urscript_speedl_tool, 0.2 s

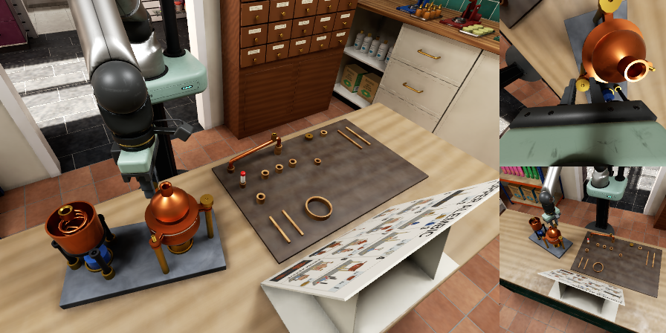R -188 434 386, 0 100 0, 11 0 -99, 24. Base. Camera 588, 2 69 72, 100 -4 0

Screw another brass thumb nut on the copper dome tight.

speedl(in_tool([0.000, 0.000, 0.000, 0.00, 0.01, 2.07]), a=5)
rq_move(255)
set_base([0.000, 0.000, 0.00])
